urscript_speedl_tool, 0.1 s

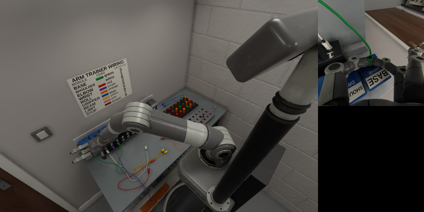R -484 907 542, -65 76 4, -62 -51 -59, 6, tips 0 -18 157, 30 108 170, 0 12 160, -30 106 170. Base. Camera 1084, -1 67 74, 100 2 0

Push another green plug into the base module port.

speedl(in_tool([-0.018, -0.001, 0.010, 0.00, 0.00, 0.00]), a=5)
rq_move(255)
set_thumb([0.000, 0.000, 0.000])
set_index([0.000, 0.000, 0.000])
set_middle([0.000, 0.000, 0.000])
set_ring([0.000, -0.023, 0.010])
set_base([0.000, 0.000, 0.00])
